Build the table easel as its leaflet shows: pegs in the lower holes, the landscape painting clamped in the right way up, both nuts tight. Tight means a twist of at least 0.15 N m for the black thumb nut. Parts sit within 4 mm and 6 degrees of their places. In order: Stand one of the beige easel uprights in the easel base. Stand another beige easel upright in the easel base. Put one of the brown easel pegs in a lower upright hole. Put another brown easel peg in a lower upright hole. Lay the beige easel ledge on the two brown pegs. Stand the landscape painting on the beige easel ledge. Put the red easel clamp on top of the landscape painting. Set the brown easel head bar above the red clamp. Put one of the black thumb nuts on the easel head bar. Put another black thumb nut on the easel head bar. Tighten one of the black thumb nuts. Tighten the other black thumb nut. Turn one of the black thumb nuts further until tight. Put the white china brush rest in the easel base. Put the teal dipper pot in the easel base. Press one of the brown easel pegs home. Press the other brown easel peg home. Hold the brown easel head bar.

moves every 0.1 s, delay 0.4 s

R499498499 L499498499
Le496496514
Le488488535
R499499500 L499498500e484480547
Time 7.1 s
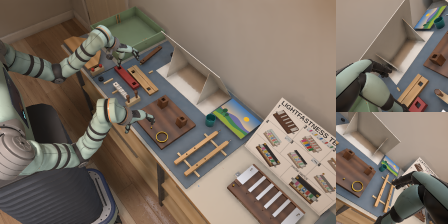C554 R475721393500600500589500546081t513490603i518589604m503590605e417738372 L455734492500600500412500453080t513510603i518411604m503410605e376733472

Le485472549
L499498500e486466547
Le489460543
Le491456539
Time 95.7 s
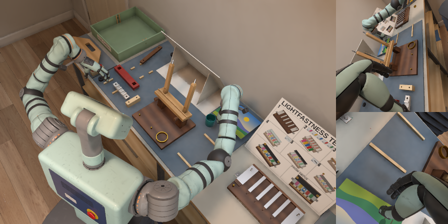C554 R574780439547582534431558456026t513520604i518558606m503558605e549746369 L422733465499600506401498513080t512509604i518412605m504412605e353738443

hold
hold
R502504500
R503511502
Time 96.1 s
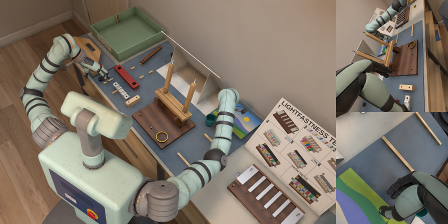C554 R574784440546581536436558450026t513520604i518558606m503558605e548747370 L422733465499600506401498513080t512509604i518412605m504412605e353738443

R504514503
R505514503501500499500
R506509504
R507503504
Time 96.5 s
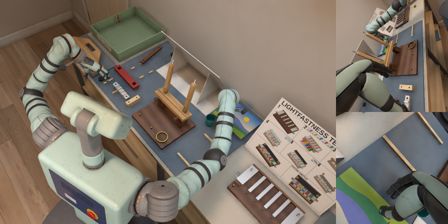C554 R575787441546581536436558450026t513520604i518558606m503558605e547747371 L422733465499600506401498513080t512509604i518412605m504412605e353738443

R507500503
R506498503502500498500
R503496501505500494500
R500493498508500489500m500501500
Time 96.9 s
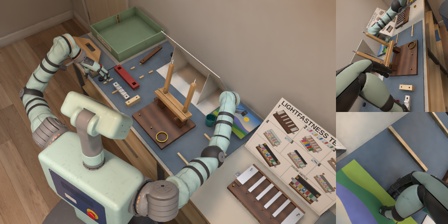C554 R578791443546581536436559450025t513520604i518558605m504558605e545744374 L422733465499600506401498513080t512509604i518412605m504412605e353738443

R498491496510500487500
R497491496511500487500
R498492496511499487500
R498493497511499487500
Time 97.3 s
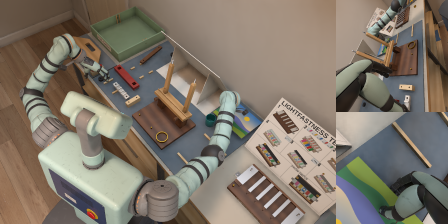C554 R580790444554574541442568454026t513520604i518559606m504558605e547748370 L422734465499600505401498513080t512509604i518412605m504412605e353738443

R498494498511500487500
R498494498510500488500
R499494498508500490500
R499496498506500493500
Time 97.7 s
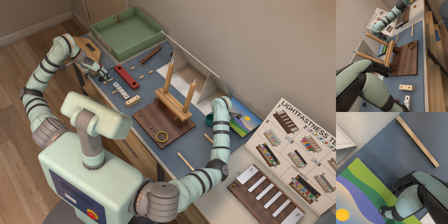C554 R579786444568551554460586469026t513520604i518559606m503559605e550756360 L422733465499600506401498513080t512509604i518412605m504412605e353738443

hold
R500498499501500499500
hold
hold
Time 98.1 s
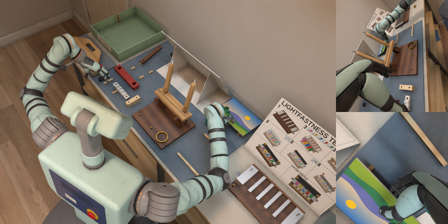C554 R579784444573535558472594479026t513520604i518559606m504559605e551759355 L422733465499600506401498513080t512509604i518412605m504412605e353738443

Rt500502500i500496500m500497500
Rt500504500i500494500m500495500
Rt500504500i500494500
Rt500504500i500493499m500495500
Rt500503500i500493499m500495500
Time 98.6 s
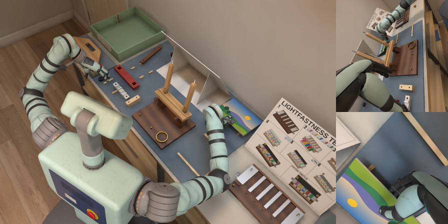C554 R579784444574535558473594479025t513520604i518558606m504559605e551759354 L422733465499600506401498513080t512509604i518412605m504412605e353738443

Rt500503500i500494500m500495500
Rt499503500i500495500m500495500
Rt499504500i500499500m500495500
Rt500504500i500501500m500495500
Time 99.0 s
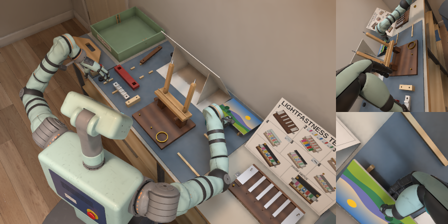C554 R579784444574535558473594479014t513525604i518550605m504552605e551759354 L422733465499600506401498513080t512509604i518412605m504412605e353738443

Rt500504500m500495500
Rt500504500i500501500m500495500
Rt500501500i500498499m500499499
Rt502515494i499488495m500494496
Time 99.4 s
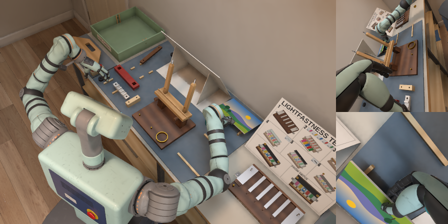C554 R579784444574535558473594479006t512528604i518547606m504547605e551759354 L422733465499600506401498513080t512509604i518412605m504412605e353738443

Rt504530484i498479490m501489493
Rt506537475i498475486m501485491
Rt506536476m501485491
Rm500484491
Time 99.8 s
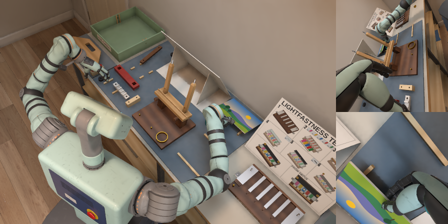C554 R579784444574535558473594479001t513531604i518545604m503545606e551759355 L422733465499600506401498513080t512509604i518412605m504412605e353738443

Ri498476485
Ri498475485
R499497498 L501498498t500494501i500505501m500502500
R498491497 L507494495499499500500t500488501i500511501m500508500
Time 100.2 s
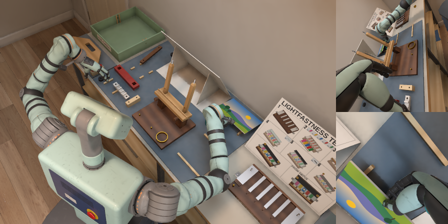C554 R579784444574535558472594479000t513534603i518545605m503545605e551759355 L422733465499600506401498513080t512509604i518412605m504412605e353738443

R496483495 L515487492497497499500t500486501i500513501m500512500
R493474493 L528478486494495498500t500489500i500511500m500512500
R492466491500500498500e501497502 L539471481492493497500t500490500i500510500m500512500e525478520
R491463485502499493500 L545466478491492497500t500489500i500510500m500512500e533476522
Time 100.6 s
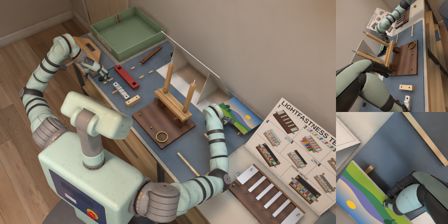C554 R578783443574535558473594479000t513534603i517545605m503544605e551759354 L423733465499600505401498513078t513506604i518415605m504414605e354737444

R491463479505498487500 L548464477490492496500t500490500i500510500m500511500e537475521
R491462472508496479500 L548463476490492496500t501490499i500505499m500503499e540476519
R490463467509495474500 L548464476490492496500t500501500i500503500m500502500e543477516
R490463466509495473500t504535477 L549463476490491495500t500501500i500502500e546478513
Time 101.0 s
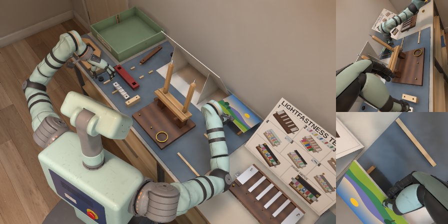C554 R575771440574533559475595479000t514533603i517545605m503543605e553758353 L437723458501600495400501504049t513491605i518430606m504429605e363727452

R489462467510496472500 L549463476490491495500t501487497i500511498m500506499
R487462470510495472500 L548465477489491496500t500498500i500501500m500502500
R484461474510495472500 L547464477489491496500m500501500
R480459479510495472500 L548464476490491495500e548477497
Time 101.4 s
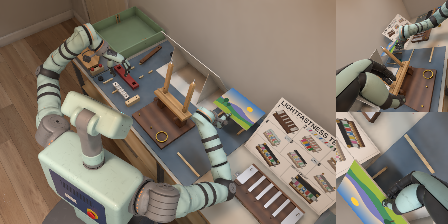C554 R571754428575501566508599490000t514533604i517545605m503543605e558759341 L458708448507598481401505491034t513484605i518438606m504436605e382715459

R476459484510495472500 L548464477490491495500e547479494
R472460488510495471500 L548464479490491495500i500499500e545478490
R469462490510495471500 L546466482491492496500t500501500
R464468492510494472500 L538472486492493496500
